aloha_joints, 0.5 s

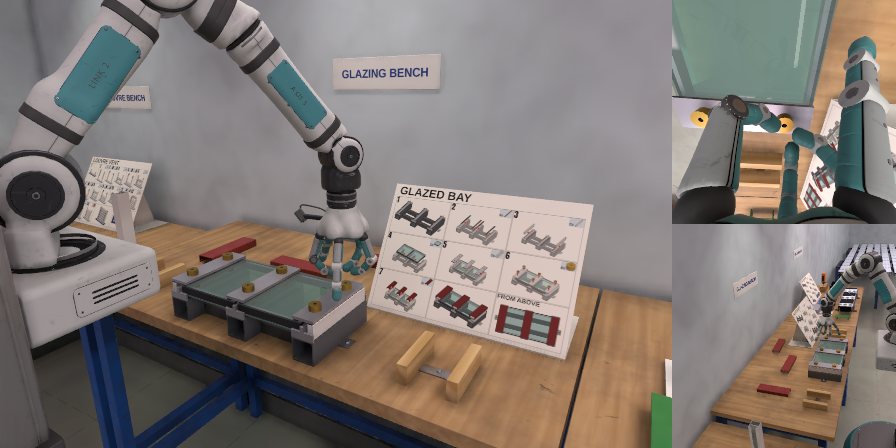R joints 29 30 110 0 40 20, 495 -247 121, 0 -1 -100, 65 -76 0, 22, tips 0 -19 132, 100 -32 140, 14 8 131, -4 22 132, -90 -27 145. Torso joints 753. Base. Camera -269 -730 512, 80 52 -30, 54 -84 -2
[0.514, 0.515, 1.927, -0.007, 0.695, 0.349, 0.14, 0.000, -0.019, 0.132, 0.100, -0.032, 0.140, 0.014, 0.008, 0.131, -0.004, 0.022, 0.132, -0.090, -0.027, 0.145, 0.753, 0.000, 0.000, 0.000]

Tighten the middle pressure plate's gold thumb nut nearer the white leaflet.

[0.342, 0.407, 2.045, -0.006, 0.690, -0.370, 0.23, 0.000, -0.026, 0.133, 0.112, -0.036, 0.130, 0.016, 0.020, 0.132, -0.014, 0.022, 0.133, -0.112, -0.036, 0.130, 0.753, 0.000, 0.000, 0.001]
